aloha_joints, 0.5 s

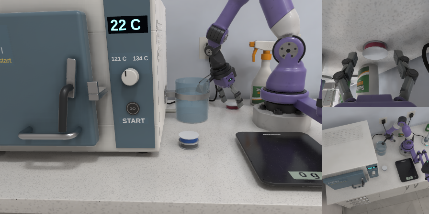R joints 24 16 140 27 36 -69, 105 -155 21, -37 -23 -90, 53 -85 0, 66. Camera 287 680 259, 7 -95 -29, -100 -7 -3
[0.422, 0.286, 2.438, 0.463, 0.631, -1.213, 0.80]

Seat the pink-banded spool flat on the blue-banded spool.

[0.424, 0.304, 2.444, 0.463, 0.606, -1.204, 0.55]
